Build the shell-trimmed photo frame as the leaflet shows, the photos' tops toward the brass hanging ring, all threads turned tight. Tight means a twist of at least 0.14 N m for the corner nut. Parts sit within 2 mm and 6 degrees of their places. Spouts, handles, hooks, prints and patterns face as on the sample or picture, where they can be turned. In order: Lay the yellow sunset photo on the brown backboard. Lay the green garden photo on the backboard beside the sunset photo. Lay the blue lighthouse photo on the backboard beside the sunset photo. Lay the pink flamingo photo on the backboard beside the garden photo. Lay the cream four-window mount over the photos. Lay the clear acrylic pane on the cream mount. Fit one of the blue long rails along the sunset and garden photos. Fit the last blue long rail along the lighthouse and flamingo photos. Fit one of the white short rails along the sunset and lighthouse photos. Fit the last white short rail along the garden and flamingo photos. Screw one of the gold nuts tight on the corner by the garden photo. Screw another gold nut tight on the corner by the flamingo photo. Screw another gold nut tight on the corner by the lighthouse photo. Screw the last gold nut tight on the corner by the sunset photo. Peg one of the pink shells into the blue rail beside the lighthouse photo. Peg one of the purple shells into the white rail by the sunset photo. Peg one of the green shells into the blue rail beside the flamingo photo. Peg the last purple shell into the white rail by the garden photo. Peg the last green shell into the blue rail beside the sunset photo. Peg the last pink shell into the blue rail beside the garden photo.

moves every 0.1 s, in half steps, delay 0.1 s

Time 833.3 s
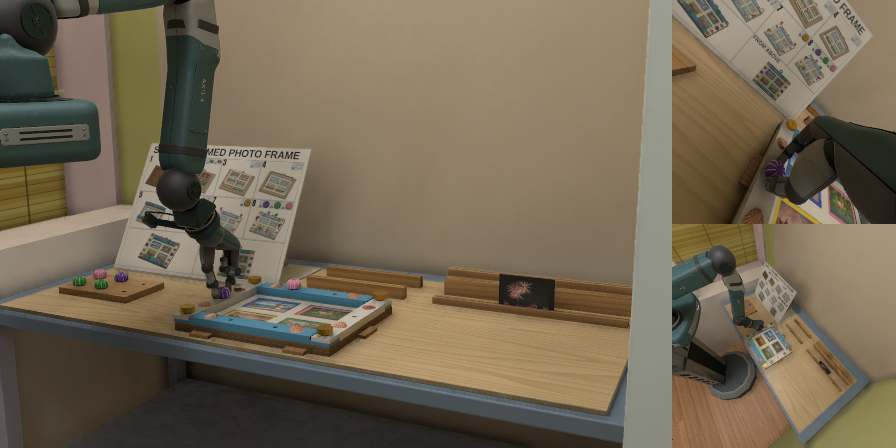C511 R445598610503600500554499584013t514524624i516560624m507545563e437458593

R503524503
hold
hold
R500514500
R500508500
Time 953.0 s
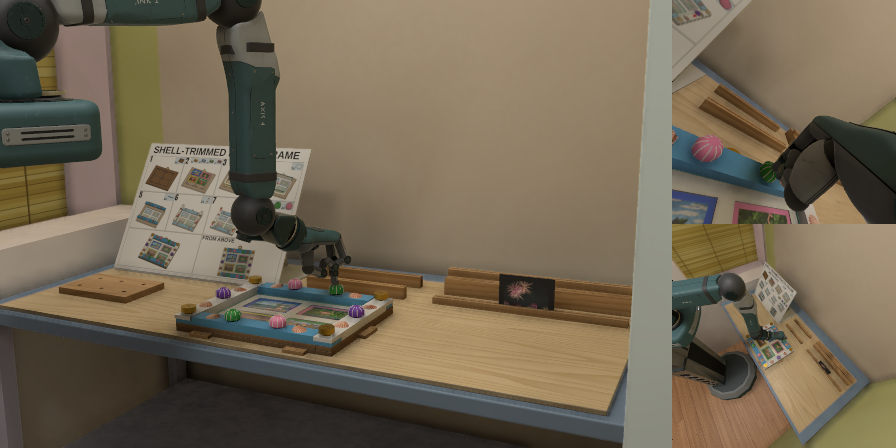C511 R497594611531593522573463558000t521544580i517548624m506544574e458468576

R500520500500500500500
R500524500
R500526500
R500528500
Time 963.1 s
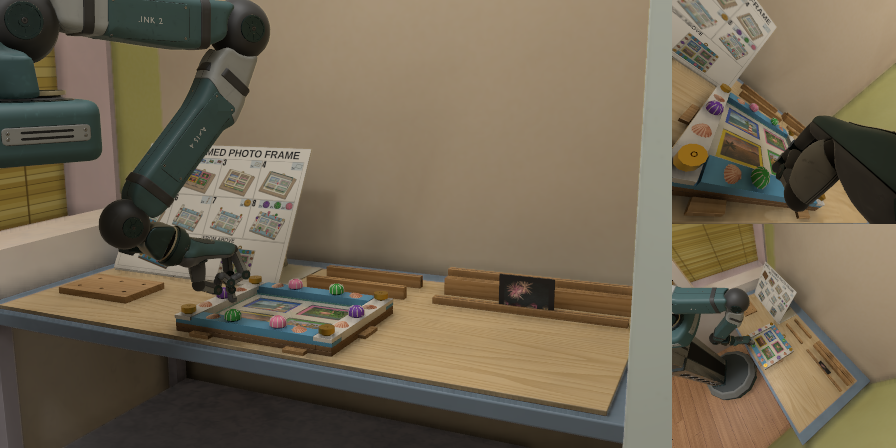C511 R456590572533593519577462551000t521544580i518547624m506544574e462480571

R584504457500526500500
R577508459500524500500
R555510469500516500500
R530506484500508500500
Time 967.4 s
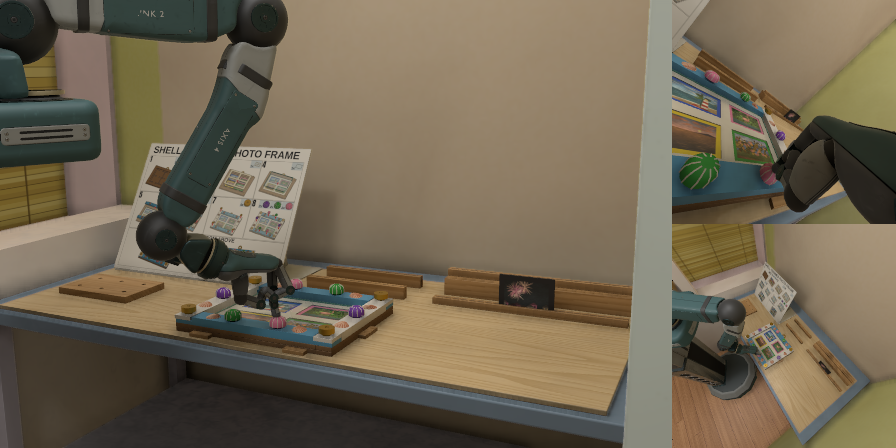C511 R473595563536592514585462537000t521543580i518545623m506544574e469478558

R501528501
R503530500i499504501
Ri499503501
R506530500
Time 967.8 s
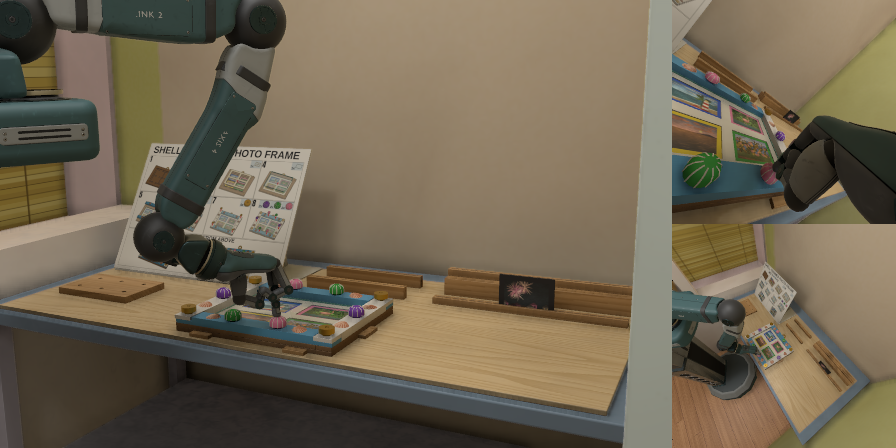C511 R473595563537592514584460537000t521544580i517548624m506544574e469479558

Ri499503501
R507528501i499502501
R507520501
R508512500
R508502500i499501500
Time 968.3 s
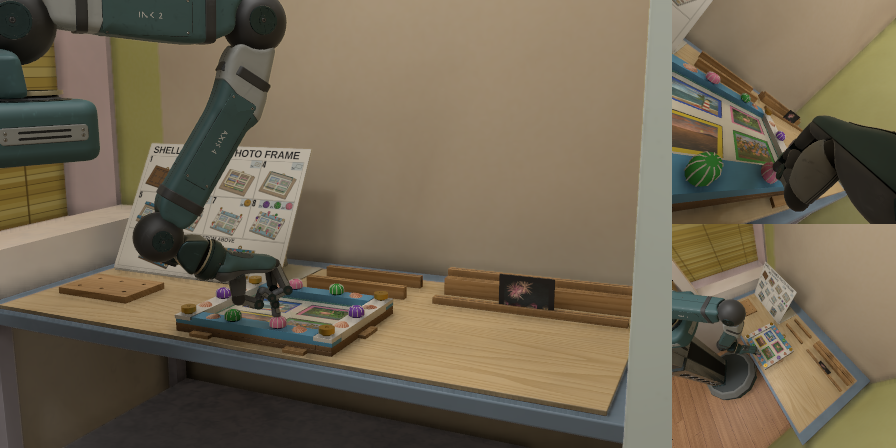C511 R472595563536592514584461537000t521544580i517548625m506544574e469479558

R506492500i499500500
R503482500
R500474500
R500482500i500499500
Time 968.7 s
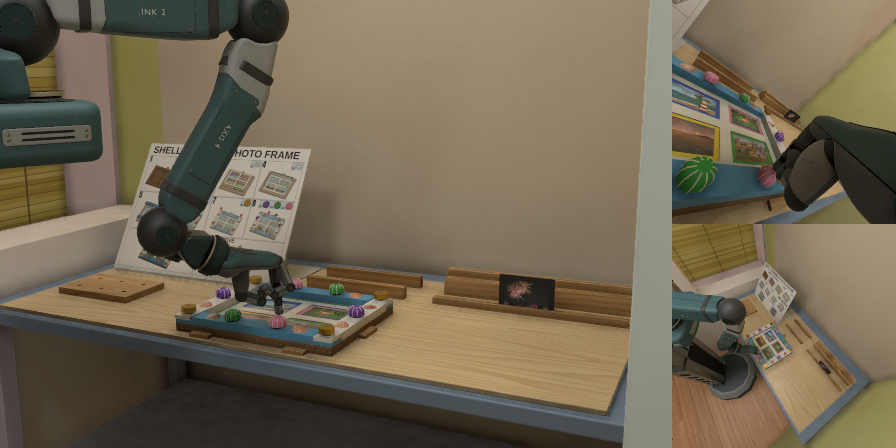C511 R473592563535593513585462537000t521544580i517548625m506544574e469474558

hold
hold
Ri500501500
Rt500500508i499510503
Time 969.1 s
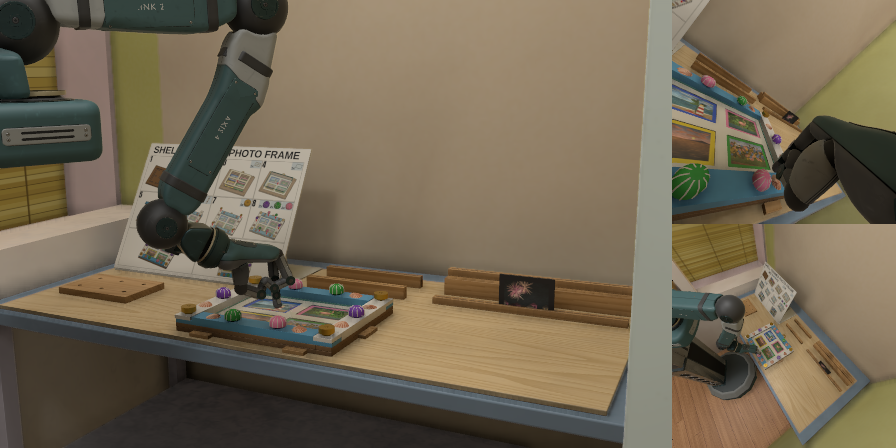C511 R473591563535593513585462537000t521544580i517546624m506544574e469474558

R500500500t498492529i497529505
Rt496468542i497542503
Rt495451533i499547497
Rt496454514
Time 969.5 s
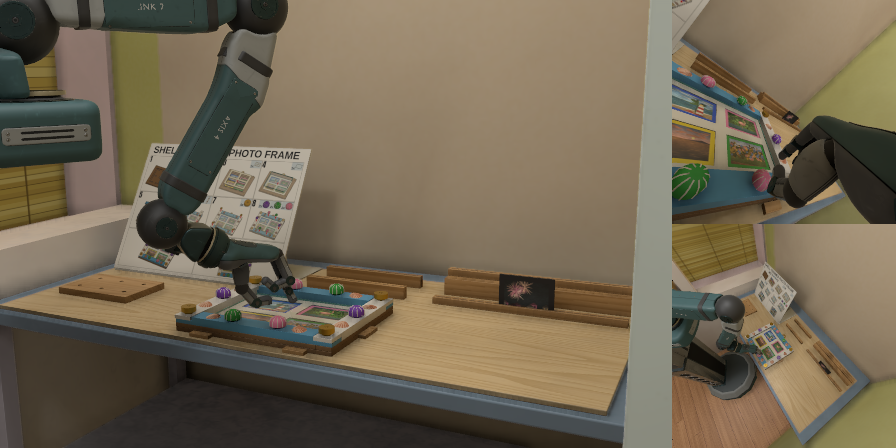C511 R473591563535593513585462537034t517516623i515587628m506544574e469474558

Ri501518496
R500500500t499489498
Rt500496499i500503499
hold
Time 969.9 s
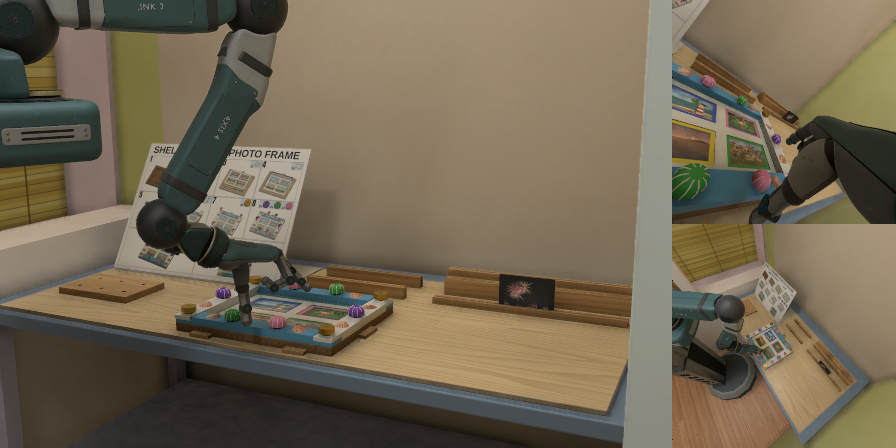C511 R473591563535593513585462537070t515489623i515605624m506544574e469473558

R506500503499500501500t500510501i499491501
R517500508497500506500t500511501i500489501
R529500513498500509500t500514501i500486501
R533500514496500510500t500511500i500487500
R535500515496500510500t500511500i500487500
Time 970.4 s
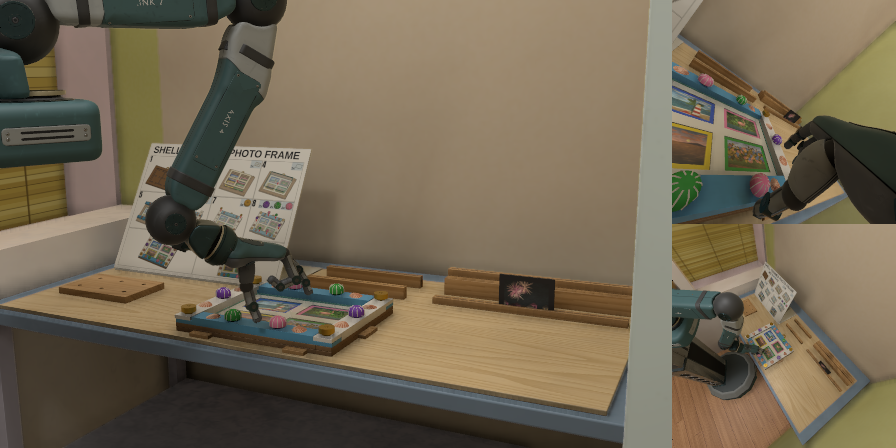C511 R476591565532594512586466538053t515500625i515593625m506544574e469470558

R535498515496500510500t500511500i500488500
R535498515496500510500t500511500i500494500
R538500515495500509500t500510500i500495500
R538500515495500509500t500500499i500497500
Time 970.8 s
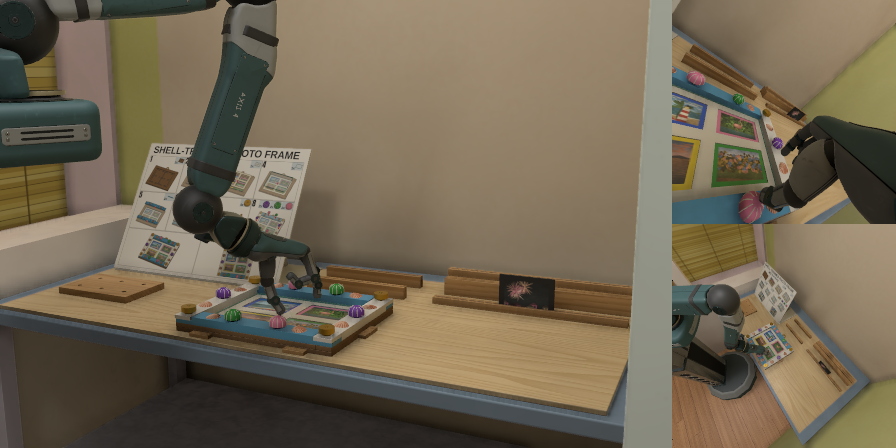C511 R484591568525597509588474539030t515515625i515578625m506544574e467461557

R535500515495500512500t501511498i502483497m500500498
R535498515495500512500t500501500i500497500m500500501
R535500515496500510500t501517497i501485497m500500499
R535498515496500510500t499498501i499507501m500500501
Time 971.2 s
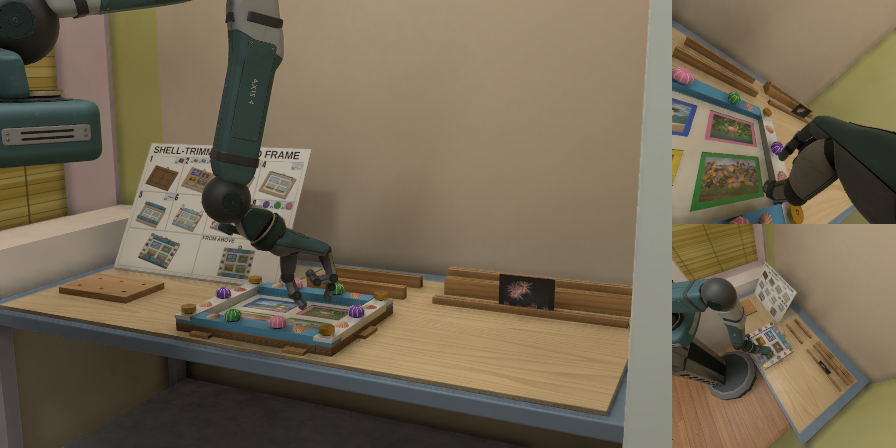C511 R491591571517598506590482540019t516521624i516569625m506543574e466456557

R535500515496500510500
R536498514495500509500
R536500514495500509500
R535500515496500510500
